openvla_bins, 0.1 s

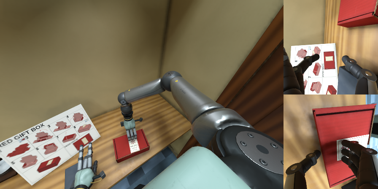R -77 294 722, 8 90 43, 30 39 -87, 50, tips 0 -34 145, 23 34 147, 0 34 147, -23 34 147. L -270 357 545, -14 -25 96, 21 94 28, 55, tips 0 37 145, 23 -102 129, 0 -35 147, -23 -101 131. Base. Camera 1550, 0 -75 -66

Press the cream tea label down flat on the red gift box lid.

128 128 129 124 128 126 70 128 128 128 128 126 128 128 127 128 128 127 128 128 128 128 128 128 128 111 128 128 128 128 128 128 128 128 128 128 128 128 128 128 128
